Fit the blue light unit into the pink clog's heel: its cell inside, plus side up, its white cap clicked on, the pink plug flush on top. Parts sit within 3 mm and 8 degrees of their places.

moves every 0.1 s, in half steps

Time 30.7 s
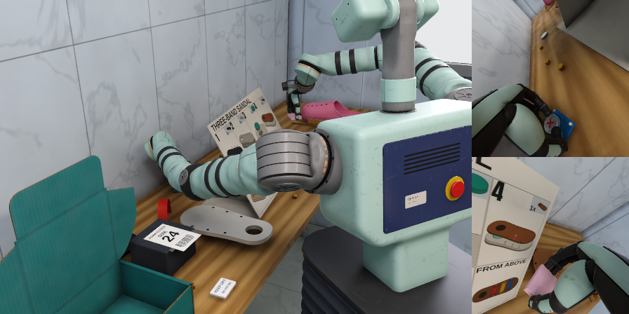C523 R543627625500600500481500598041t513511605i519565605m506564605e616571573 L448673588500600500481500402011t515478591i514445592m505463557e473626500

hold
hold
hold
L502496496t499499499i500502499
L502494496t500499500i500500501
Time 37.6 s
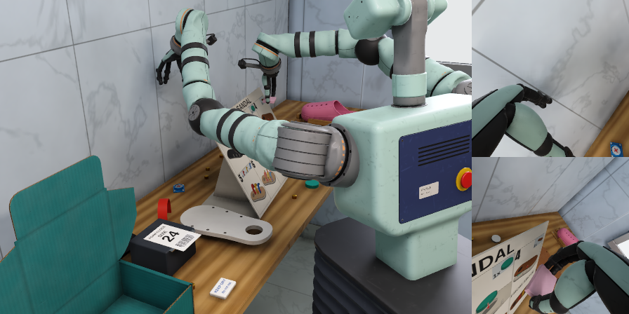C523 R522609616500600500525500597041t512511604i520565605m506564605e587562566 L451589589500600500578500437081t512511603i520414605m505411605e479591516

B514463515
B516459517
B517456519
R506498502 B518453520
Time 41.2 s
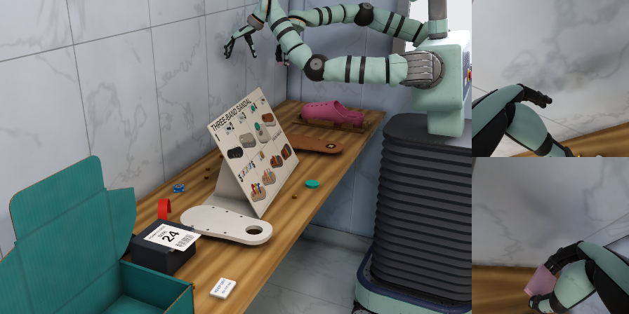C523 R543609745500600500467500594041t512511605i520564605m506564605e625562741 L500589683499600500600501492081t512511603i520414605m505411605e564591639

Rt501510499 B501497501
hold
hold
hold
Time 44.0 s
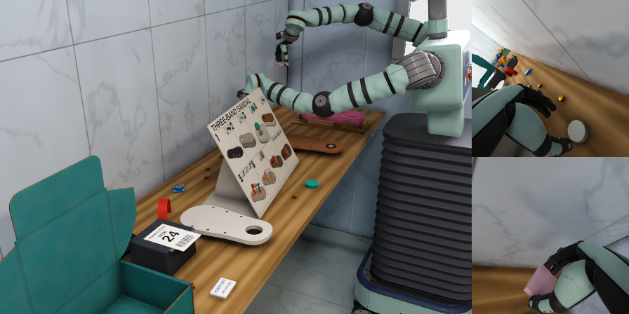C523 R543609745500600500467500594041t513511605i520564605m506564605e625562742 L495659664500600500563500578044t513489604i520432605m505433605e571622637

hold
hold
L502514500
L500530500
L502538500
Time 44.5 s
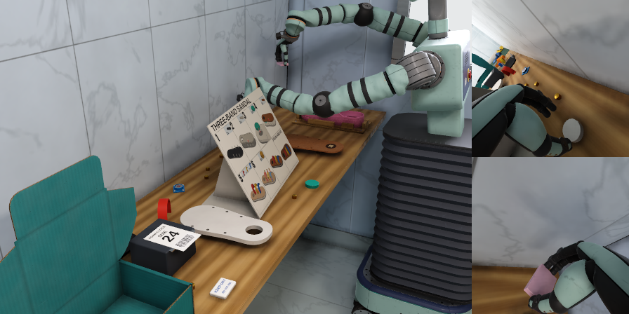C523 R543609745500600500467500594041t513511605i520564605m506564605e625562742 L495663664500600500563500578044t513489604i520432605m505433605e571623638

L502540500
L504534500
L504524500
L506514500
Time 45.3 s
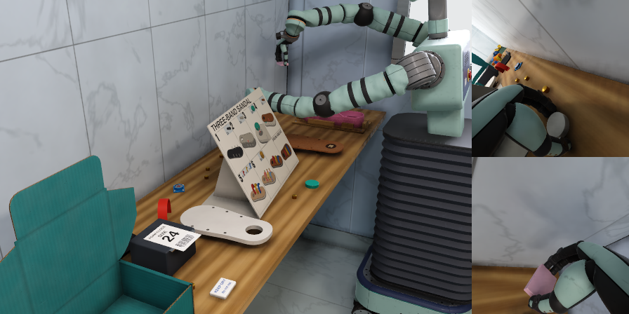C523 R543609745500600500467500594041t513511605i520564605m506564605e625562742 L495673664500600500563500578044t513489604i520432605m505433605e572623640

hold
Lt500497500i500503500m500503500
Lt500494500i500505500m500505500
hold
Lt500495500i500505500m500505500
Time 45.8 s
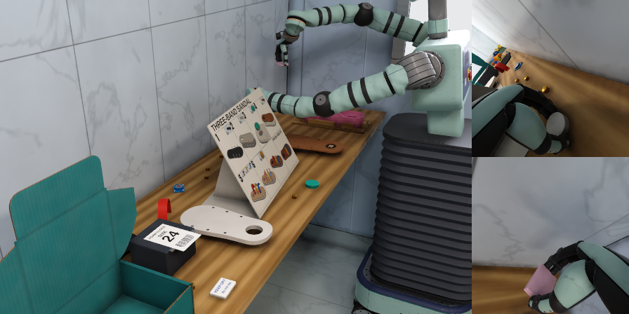C523 R543609745500600500467500594041t513511605i520564605m506564605e625562742 L495673664500600500563500578035t513484604i520437605m505437605e572623640

Lt500496500i500505500m500505500
Lt500496500i500505500m500505500
Lt500501500i500506500m500503500
Lt500498500i500501500m500501500
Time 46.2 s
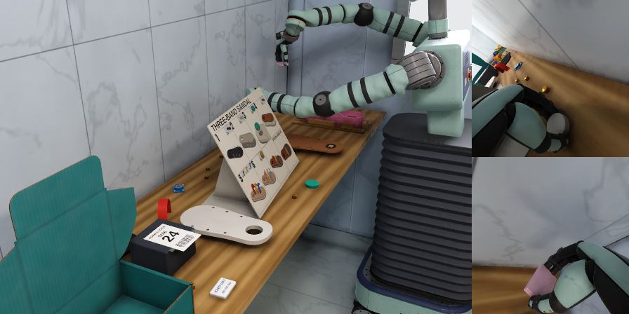C523 R543609745500600500467500594041t513511605i520564605m506564605e625562742 L495673664500600500563500578030t513484605i520441606m505440606e572623640

Lt500493499i500502499m500503499
Lt501488498i500503499m500504499
Lm500504498
Li499505499m500506498
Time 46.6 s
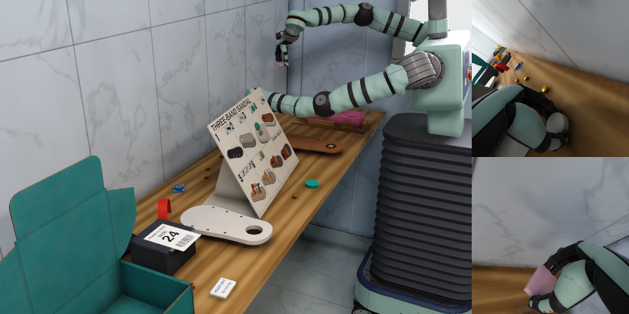C523 R543609745500600500467500594041t513511605i520564605m506564605e625562742 L495673664500600500563500578028t513481604i520441605m505440605e572623640

hold
hold
L506486498
Rt502511499 L506474498
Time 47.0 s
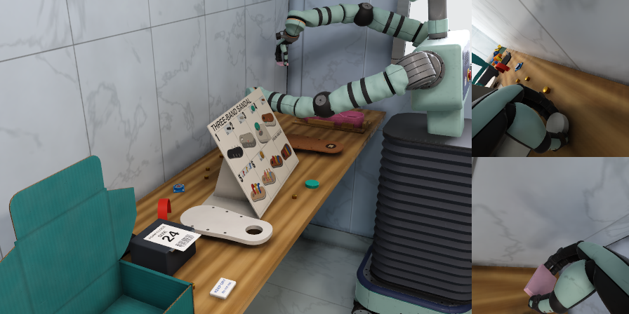C523 R543609745500600500467500594041t513511605i520564605m506564605e625562742 L495671664500600500563500578028t513482604i520441605m505441605e572623639

L506464500500508500500t500492498i500504499m500505499e494498484
L506456504500518500500t500493499m500504499
L506440506500528500500
L504422512500532500500i500503500
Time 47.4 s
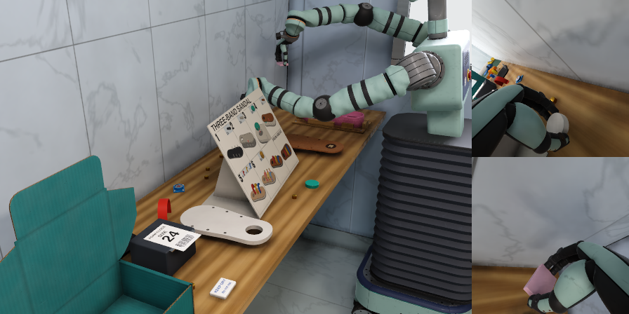C523 R543609745500600500467500594041t514511605i520565605m506564605e625562742 L495660665500600500575500566028t513482605i520442605m505441605e571625634

L504410516500534500500t500492499
Rt499511499 L506402522500534500500
L506398524500532500500t500491498i499504499e484464500
L506398524500530500500m500505499e482456504
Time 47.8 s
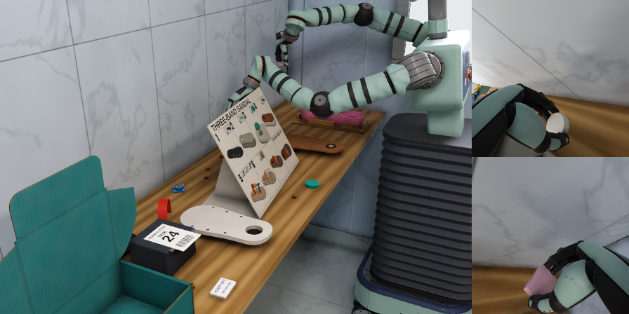C523 R543609745500600500467500594041t513511605i520565605m506564605e625562742 L495640670500600500589500546028t513482605i520442606m505441605e569621631

L506398524500528500500e484454510
L506400526500528500500e484450516
L506398528500530500500t500492499m500504499
L506398526500530500500t500493499
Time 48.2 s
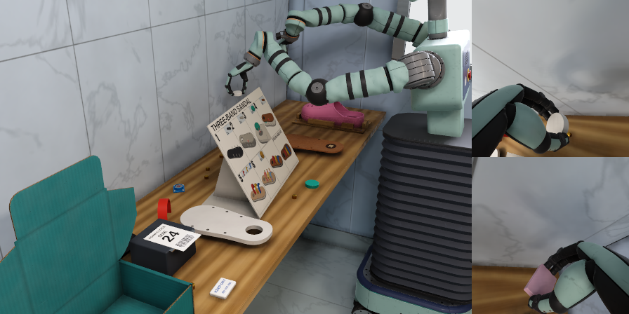C523 R543609745500600500467500594041t513511605i520565605m506564605e625562742 L496618676500600500597500525028t513482604i520442605m505441606e565610634

L506400526500532500500
L506404526500534500500i500503500
L506414522500534500500
L506426518500534500500
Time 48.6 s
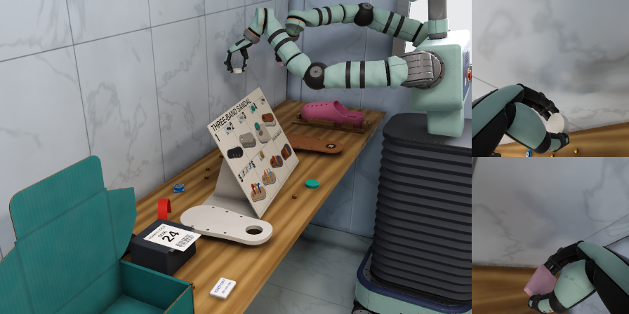C523 R543609745500600500467500594041t513511605i520565605m506564605e625562742 L496599681500600500600500499028t513482605i520442606m505441606e564598637

L506444514500530502500
L506462510502526502500
L504478504502520500500
L504490502500514500500
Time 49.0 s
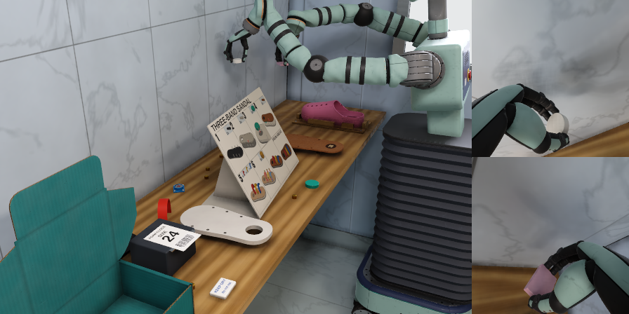C523 R543609745500600500467500594041t513511605i520565605m506564605e625562742 L496592683500600500598500481028t513482605i520442606m505441606e563592637

L504496500500508500500
hold
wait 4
L506498502
hold
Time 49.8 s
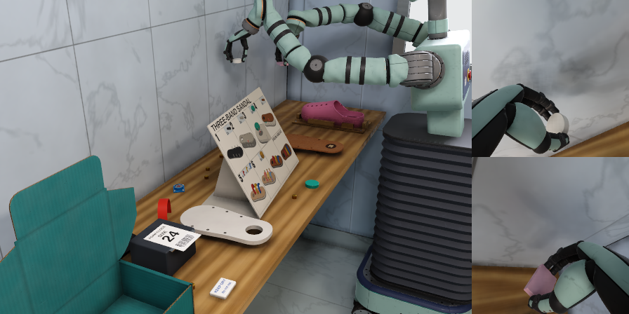C523 R543609745500600500467500594041t513511605i520565605m506564605e625562742 L496592683500600500598500479028t513482605i520442606m505441606e563592637

Lt501492499i499503499
hold
hold
B500501500
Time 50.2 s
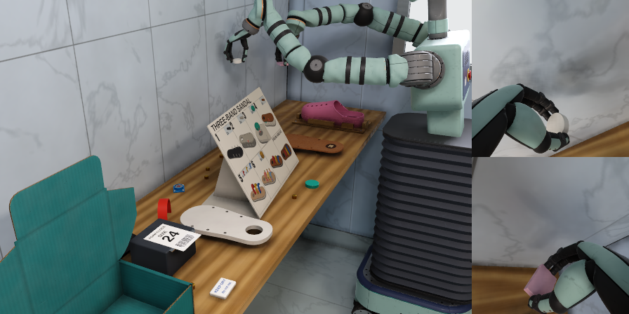C523 R543609745500600500467500594041t513511605i520565605m506564605e625562742 L496592683500600500598500479028t513482605i520442606m505441606e563592637

B498504498
B496509496
B494515493
B493520491
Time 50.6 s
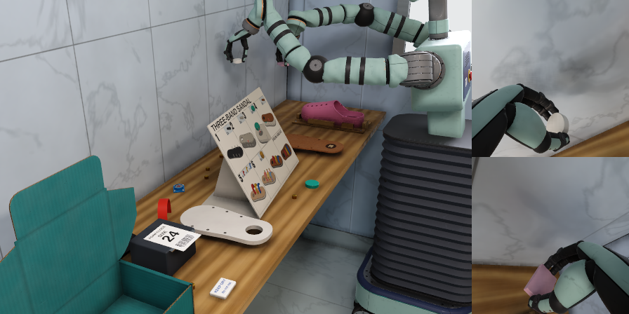C523 R544609743500600499468500595041t513511605i520565605m506564605e625562739 L496592682500600500597500477028t513482605i520442606m505441606e562592634

B491524490
B489528488
B487533485
B486538483
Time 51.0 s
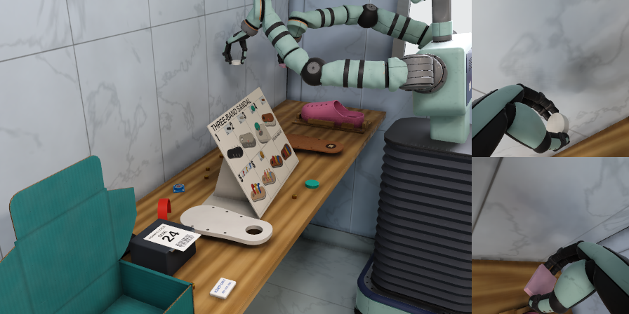C523 R545609735500600500471500596041t513511605i520565605m506564605e627562728 L495592676500600500597500474028t513482605i520442606m505441606e560592626

B485542482
B483545481
B481549479
B480553477
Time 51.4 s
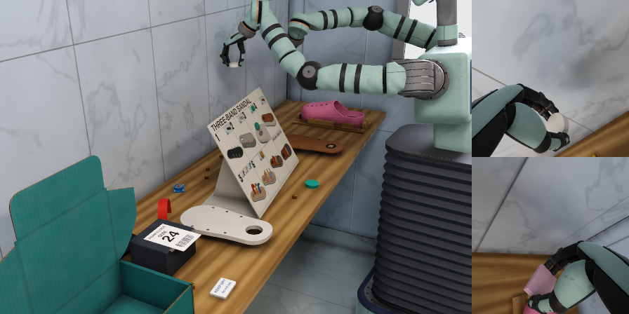C523 R546609722500600500477500597041t513511605i520565605m506564605e627562710 L493592666500600500595500468028t513482605i520442606m505441606e554592612

B480556475
B479558474
B478561474
B477563473
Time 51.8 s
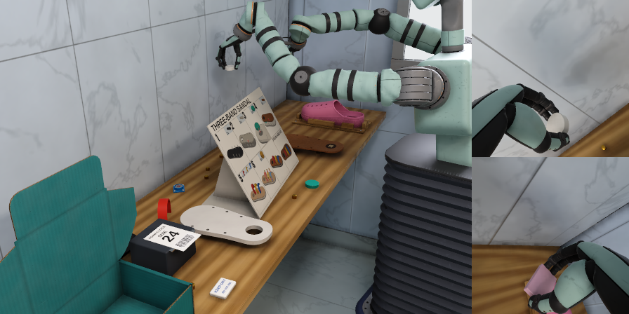C523 R547609708500600500484500599041t513511605i520565605m506564605e627562687 L490592655500600500592500462028t513482605i520442606m505441606e546592596

B476565472
B475566471
B475567470
B475569470
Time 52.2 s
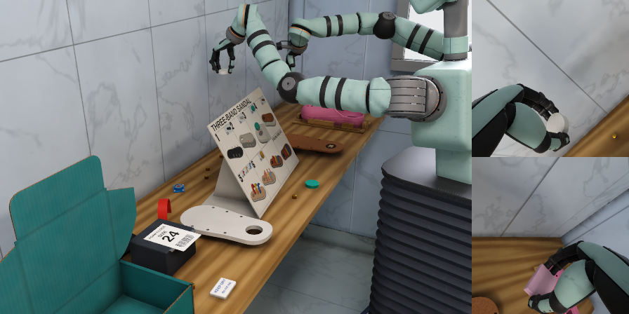C523 R547609686500600500494500600041t513511605i520565605m506564605e624562661 L484592640500600500588500453028t513482605i520442606m505441606e536592577

B475569470
B475569470
B476568470
B476568470
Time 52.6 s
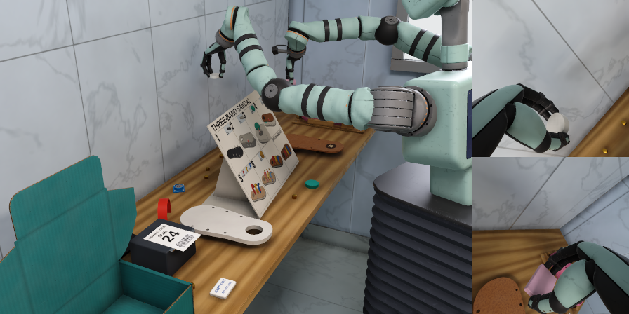C523 R544609667500600500503500600041t513511605i520565605m506564605e618562634 L477592626500600500583500445028t513482605i520442606m505441606e523592559

B475567471
B476566472
B477564472
B477562473
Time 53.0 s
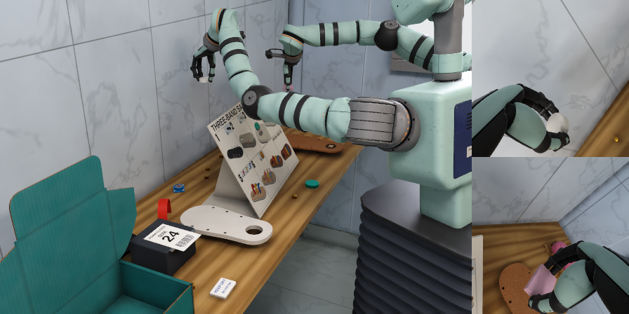C523 R539609648500600500512500599041t513511605i520565605m506564605e611562610 L470592614500600500578500437028t513482605i520442606m505441606e509592543

B478559474
B479557475
B480554476
B482550478
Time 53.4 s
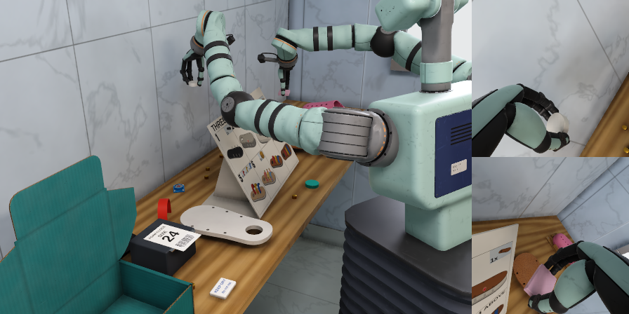C523 R534609633500600500520500598041t513511605i520565605m506564605e603562589 L462592604500600500573500432028t513482605i520442606m505441606e496592530

B483547480
B484543482
B485539483
B487534485
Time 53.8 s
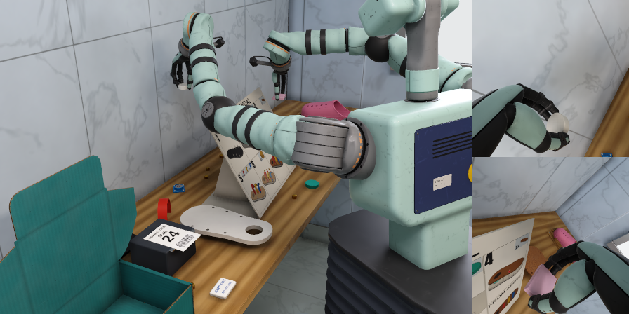C523 R529609621500600500525500597041t513511605i520565605m506564605e595562573 L456592596500600500569500428028t513482605i520442606m505441606e486592521

B488530486
B490525489
B492521491
B494517493
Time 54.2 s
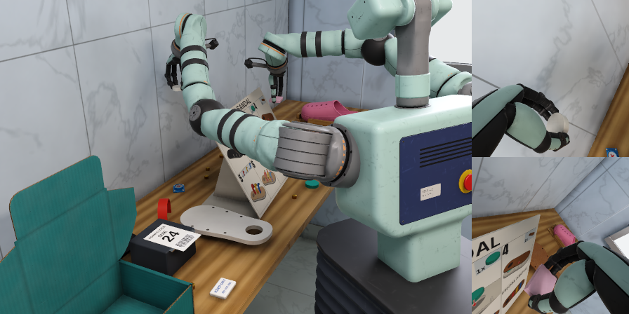C523 R526609614500600500529500596041t513511605i520565605m506564605e591562564 L452592592500600500566500425028t513482605i520442606m505441606e479592516

B496512495
B498506497
hold
Rt499510499
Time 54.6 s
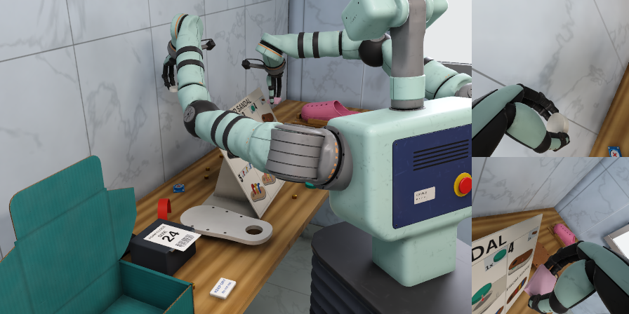C523 R525609613500600500530500595041t513511605i520565605m506564605e589562562 L450592591500600500565500424028t513482605i520442606m505441606e477592515

hold
hold
hold
L502500494500506500500
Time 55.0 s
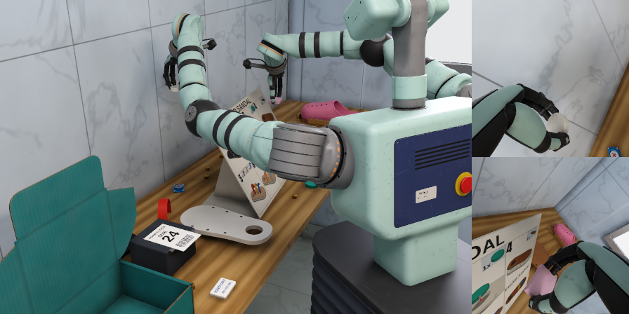C523 R526609613500600500530500595041t512511605i520564605m506564605e589562561 L451592591500600500565500424028t513482605i520442606m505441606e477592514

L502506496500514500500
L500522496500520500500
L498540492500526500500t499492498m501504499
L494562488500530500500
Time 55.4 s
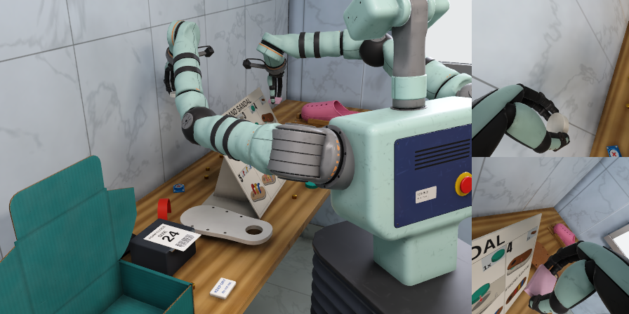C523 R526609613500600500530500595041t512511605i520564605m506564605e589562561 L450598591500600500554500416028t513482605i520442606m505441606e474597512

L492580488500530500500
L492590488500528500500
L494592490500526500500
L498590490500524500500
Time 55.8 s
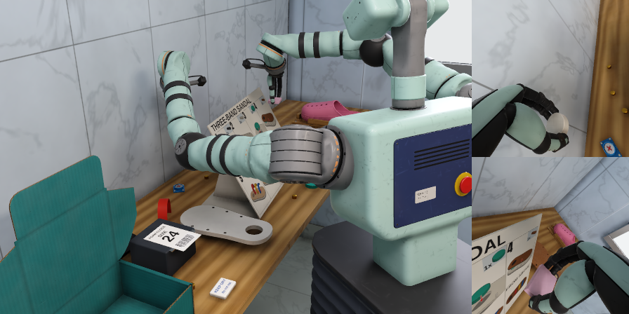C523 R525609613500600500530500595041t512511605i520564605m506564605e589562561 L448618589500600500534500406028t512482604i520442606m506440606e471610505

L500590492500524500500
L500592494500524500500t501493499
Rt501510499 L502592494500524498500
L504590494500528498500
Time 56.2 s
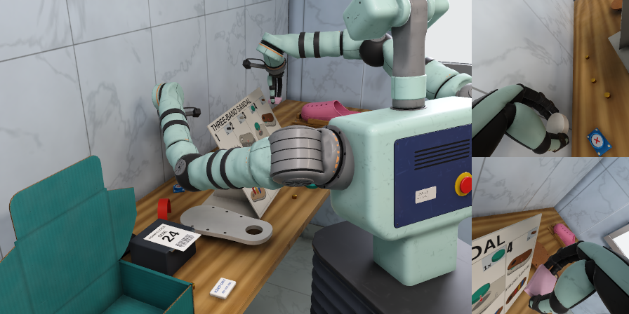C523 R526609613500600500530500595041t512511605i520564605m506564605e589562561 L447639588500600500516500401028t512482604i520442606m506441606e471621499

L504586496500530500500
L504568498502528500500
L506548498502524500500t502491498i499504499
L506524498500520502500t502490498m499505498
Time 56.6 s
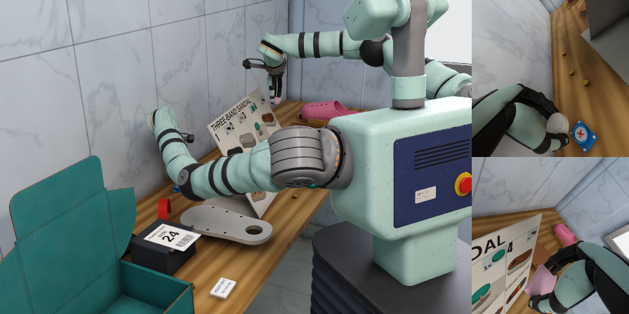C523 R525609613500600500530500595041t513511605i520564605m506564605e589562561 L448655587501600500495500400028t513482604i520442605m506441606e473625498

L504510498500514502500
Lt501492499
L502496498500502500500t500493499m500504499
Li500503499
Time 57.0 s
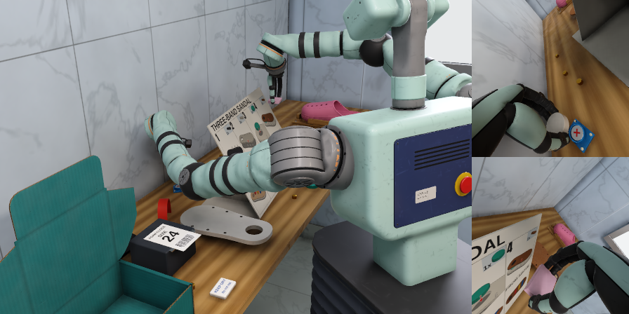C523 R526609613500600500530500595041t513511605i520564605m506564605e589562561 L448657587500600500488500401028t514482604i520442605m505441605e473625499

Lm500503499
hold
hold
hold
L502494498
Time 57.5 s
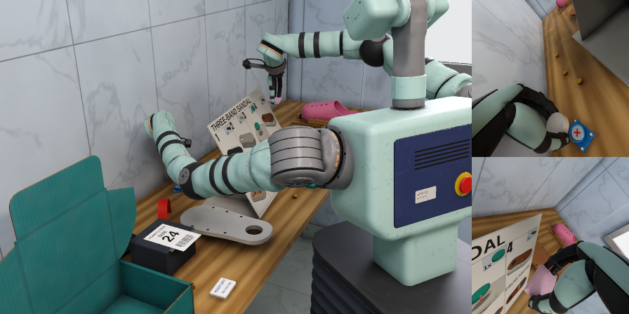C523 R526609613500600500530500595041t513511605i520564605m506564605e589562561 L448657587500600500488500401028t514482604i520442605m505441605e473625499

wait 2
L504496498
hold
L504506498
L502524498
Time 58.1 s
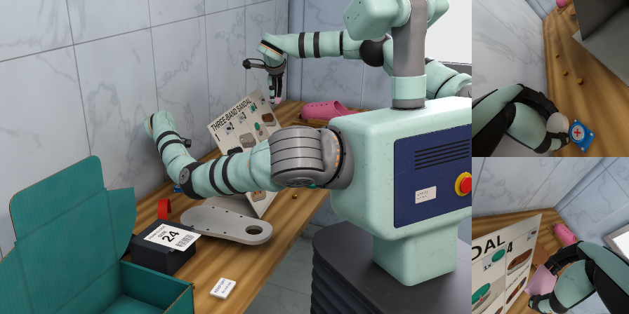C523 R526609613500600500530500595041t513511605i520564605m506564605e589562561 L448657587500600500488500401028t514482604i520442605m505441605e473625499

L502538500
L504542500
L504540498t499492499
L504534498
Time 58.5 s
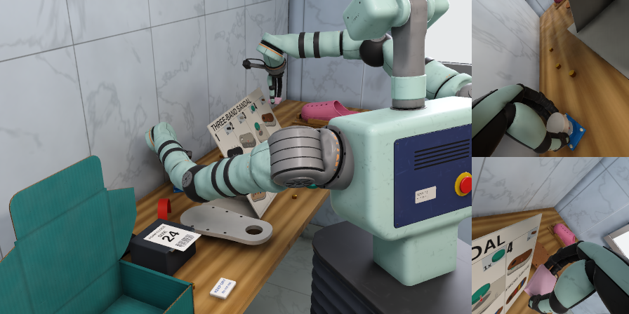C523 R525609613500600500530500595041t513511605i520564605m506564605e589562561 L447667588500600500488500401028t514482604i520442605m505441605e475627499

L504522498
L504512496
L504506496
hold
